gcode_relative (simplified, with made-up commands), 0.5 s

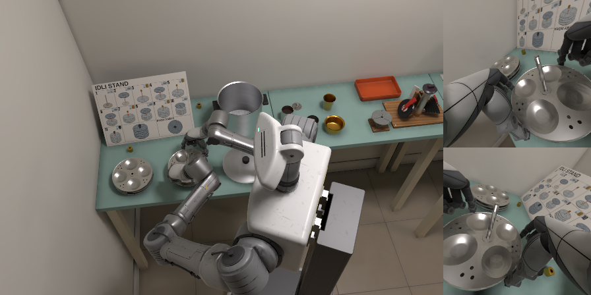R 525 -362 61, 1 17 -99, 100 -3 0, 64, tips 10 -4 134, 14 106 135, 7 47 76, -11 44 68. L 520 -218 60, 1 -17 -99, -100 -8 0, 66, tips 10 5 133, 14 -107 134, 7 -47 76, -11 -44 68. Base. Camera -28 572 1564, 24 -54 -81, -94 -35 -5

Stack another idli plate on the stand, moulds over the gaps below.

T1 G91 G1 X0.7 Y-22.1 Z0.6 A0.0 B0.0 C0.0 S68.5
T1 M100 (thumb) -1.0 -3.5 -0.1
T1 M100 (index) -0.7 3.6 0.1
T1 M100 (middle) 0.0 -0.1 2.8
T1 M100 (ring) 0.0 0.0 1.5
T2 G91 G1 X-0.3 Y21.9 Z0.3 A0.0 B0.0 C0.0 S69.1
T2 M100 (thumb) -0.2 3.0 -0.8
T2 M100 (index) 0.7 -2.5 0.3
T2 M100 (middle) 0.0 0.0 1.7
T2 M100 (ring) 0.0 0.5 1.6
